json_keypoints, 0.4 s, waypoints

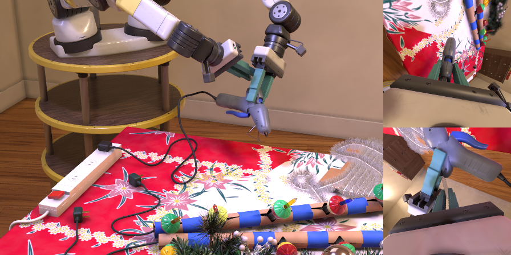R 750 187 230, -14 83 -53, -56 -51 -65, 10. L 816 168 174, 33 -54 -77, 27 -73 63, 33. Camera 2251 -689 825, -83 38 -40, 42 91 -1
{"right": {"points": [767.2, 86.9, 294.4, 758.5, 194.6, 240.0, 741.8, 179.4, 220.8]}, "left": {"points": [777.0, 233.4, 267.0, 823.3, 148.8, 190.8, 809.0, 188.0, 157.4]}}

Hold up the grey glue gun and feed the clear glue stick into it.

{"right": {"points": [764.9, 85.6, 294.9, 755.2, 190.4, 236.5, 744.0, 180.1, 223.3]}, "left": {"points": [773.9, 234.4, 271.4, 817.6, 152.2, 192.5, 805.5, 185.0, 164.4]}}
